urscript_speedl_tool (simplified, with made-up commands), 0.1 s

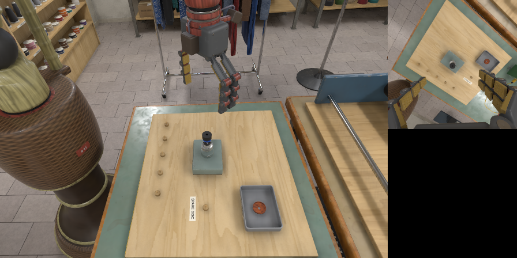R 8 360 473, 0 100 0, 63 0 -78, 132. Camera 623, -4 71 71, 100 6 0

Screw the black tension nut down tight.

halt
